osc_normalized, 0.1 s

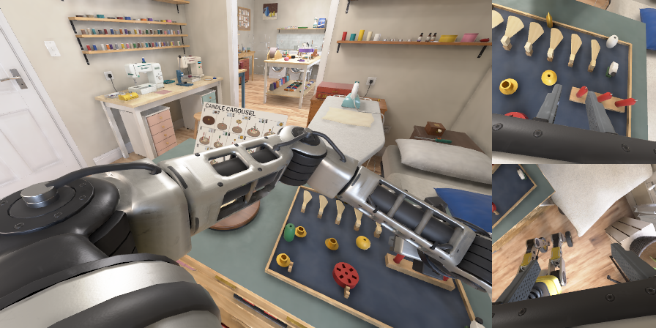R 300 -319 455, 0 0 -100, 0 -100 0, 110. L 562 33 122, 60 29 -75, 44 -90 0, 38. Base. Head 50 34. Camera 97 68 537, 53 63 -56, 77 -64 0

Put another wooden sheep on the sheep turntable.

[0.000, 0.000, 0.000, 0.000, 0.000, 0.000, -1.00, 0.000, 0.000, 0.000, 0.000, 0.000, 0.000, 0.31, 0.000, 0.000, -0.076, 0.000, 0.000]
